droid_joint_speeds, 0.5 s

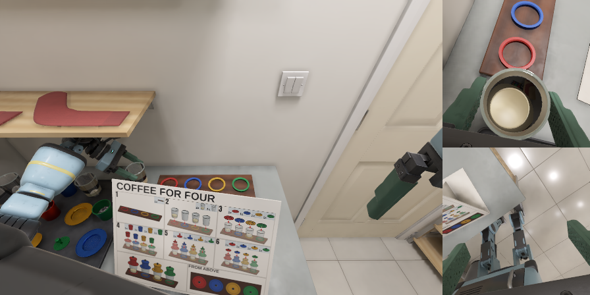R joints 129 50 -78 128 -58 104 -88, 300 -198 414, 0 0 -100, -14 -99 0, 110. L joints 44 47 -5 66 -95 94 -81, 505 456 116, 21 -63 -75, -95 -31 -1, 66. Torso joints 489. Base. Head 15 40. Camera 133 22 622, 74 20 -64, 26 -97 0

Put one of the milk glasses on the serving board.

[0.00, 0.00, 0.00, 0.00, 0.00, 0.00, 0.00, 0.00, 0.09, -0.07, -0.10, 0.06, -0.03, 0.01, 0.07, 0.49, 0.000, 0.000, 0.000, 0.000, 0.00, 0.00]
